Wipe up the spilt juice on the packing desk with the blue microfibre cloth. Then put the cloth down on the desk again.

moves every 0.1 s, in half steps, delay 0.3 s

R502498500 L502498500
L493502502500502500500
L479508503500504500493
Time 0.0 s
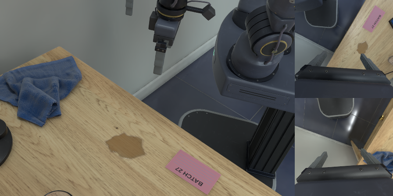C544 R502644505500600500476500403110e567554537 L523636425500600500476500403110e593541421

L455518506500506500500
L433526506500508500487
L420532507500512502500
L416534508500514502486
L410534507500514502500
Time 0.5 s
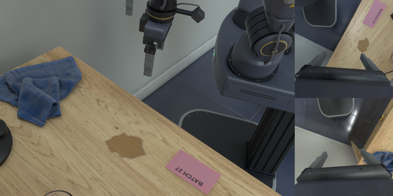C544 R502644505500600500476500403110e567555537 L513640426501600500472500404105e581542420

L410534507500512502494
L410536507500512502500
L412536507500514500494
L410536507500514500500
L410534507500512502495
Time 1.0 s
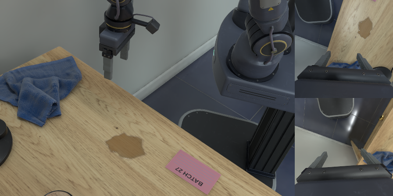C544 R502644505500600500476500403110e567554537 L491649428500600500462500408085e561549420

L412534507500512502500
L410534507500514502494
L418536507500514502500
L426540507500512502500
L441546504500508502500
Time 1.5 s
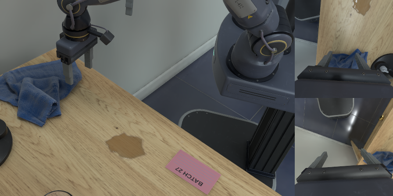C544 R502644505500600500476500403110e567554537 L466659429501600500450501413069e538564423

L456554504
L470550503
L483538502
L494522501
hold
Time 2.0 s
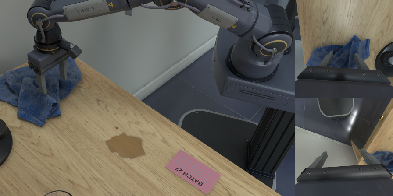C544 R502644505500600500476500403110e567554537 L448674431501600500444501417068e521586428

hold
hold
hold
hold
L503496503
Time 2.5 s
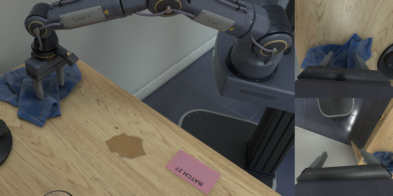C544 R502644505500600500476500403110e567554537 L447677430500600500444500417068e520589428

L505494505
L503496503
hold
hold
L503514503
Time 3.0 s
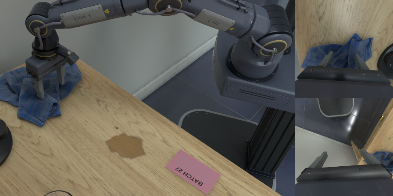C544 R502644505500600500476500403110e567554537 L447676431500600500444500417068e520588428

L503528503
L502530500
L502526500
L502524500
L502520500
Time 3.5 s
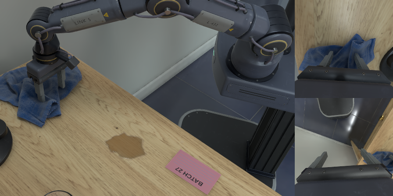C544 R502644505500600500476500403110e567554537 L447681431500600500444500417068e519590428

L504516501
hold
hold
L506508499502500499490
L506504499502500499490
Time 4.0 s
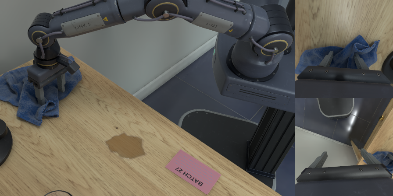C544 R502644505500600500476500403110e567554537 L447684431499600499444499417068e518592428

L509506498502500499490
hold
L510506500503500497490
L511506498501500496490
L511506498500500498490
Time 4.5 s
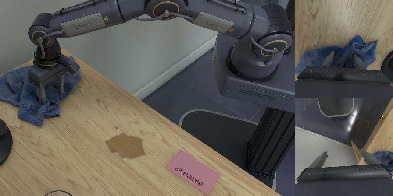C544 R502644505500600500476500403110e567555537 L447684430498600499444498417058e519591428

L511506498
L511506498
L510506500503500497490
L510506500503500497490
L510506500502500499490
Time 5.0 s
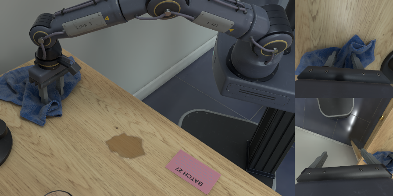C544 R502644505500600500476500403110e567554537 L448684430498600499443498418049e519590427

L510506500500498498490
L508506502501498496490
L506506501501500496490
L505506503502500499490
L507506504502500499490
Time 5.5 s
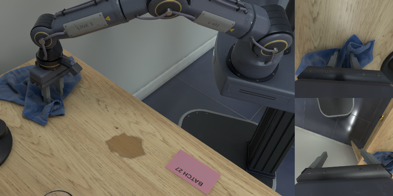C544 R502644505500600500476500403110e567554537 L448684429499600499444499417030e520590427

L507506504500500498490
L505508503500500498490
L505508503502500499491
L505506503502500499491
L505506503500500498492
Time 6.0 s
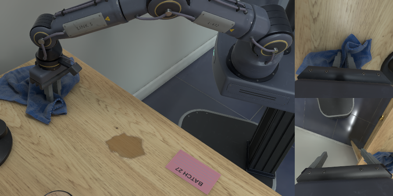C544 R502644505500600500476500403110e567554537 L449684429499600499443499418017e519590427

L505508503500500500492
L505506503500500500493
hold
L508498500
L513482497502500499500
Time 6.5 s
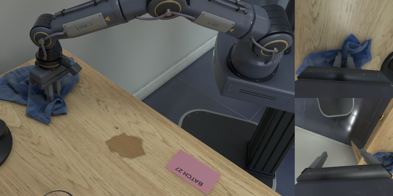C544 R502644505500600500476500403110e567554537 L449684429499600499443499418015e520590427

L523460491
L535440482
L550440471
L565452460
L577472453
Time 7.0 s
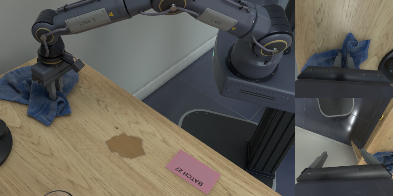C544 R502644505500600500476500403110e567554537 L452678428500600500443500418014e522586426

L587488447
L589496448e557458462
L591498446e558462465
L582500452e550470473
L570506459
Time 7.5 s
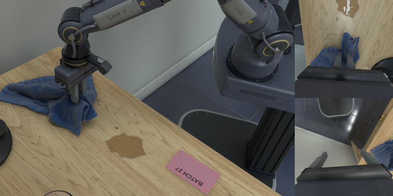C544 R502644505500600500476500403110e567554537 L474670414500600500443500418014e539567415

L553512470
L543516476
L534522479
L529526480
L529530484
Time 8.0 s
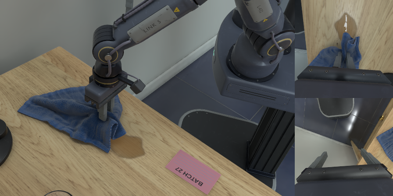C544 R502644505500600500476500403110e567554537 L491673403500600500443500418014e550561410

L526532486
L524532487
L522528487
L515518491
L509508496
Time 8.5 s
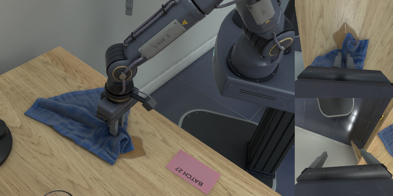C544 R502644505500600500476500403110e567554537 L498681398500600500443500418014e550563407

hold
hold
hold
L512504484500504498500
L518504469500510498500
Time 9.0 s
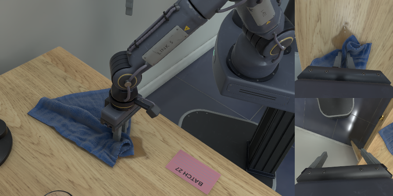C544 R502644505500600500476500403110e567554537 L499683397499600500443499418014e550564406

L522504460499514498500
L527504455498516500500
L535504457500516500500
L540502462500516498500
L545502468499516498500
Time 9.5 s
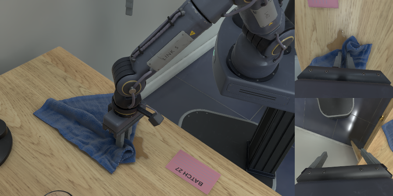C544 R502644505500600500476500403110e567554537 L502683391500600500436500423014e552564403

L547504475499514498500
L549504491500512498500
L547502509500510498500
L540502528
L526504544
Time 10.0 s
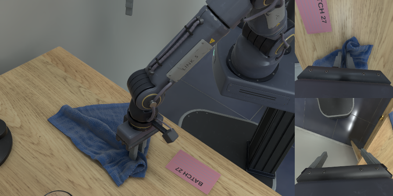C544 R502644505500600500476500403110e567554537 L512683382499600500427499432014e558563399

L503502548500502498500
L481502545
L467504541
L460502536
L457502533
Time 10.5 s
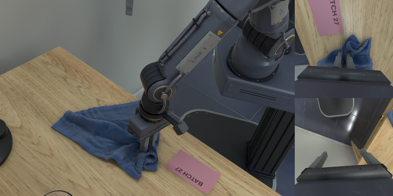C544 R502644505500600500476500403110e567554537 L518683390500600499424499435014e561559402

L455502526
L454502509
L457502490
L470502470
L485502459
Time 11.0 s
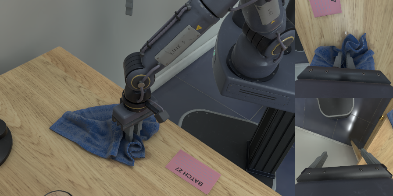C544 R502644505500600500476500403110e567554537 L507683397501600499424500435014e554562405

L510502459
L530502462
R503498503 L541502467
L544502472
L546502472
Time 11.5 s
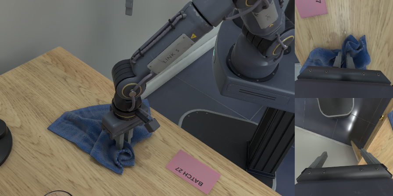C544 R502644505500600500476500403110e567554537 L504683388500600500424500435014e554565401

R502500500 L549502475
L549502485
L548502497
L540502512
L529502524
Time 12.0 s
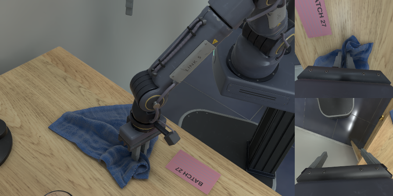C544 R502644505500600500476500403110e567554537 L515683381499600500424499435014e560562399

L516502518
L508502510
L505502505
hold
L502500507
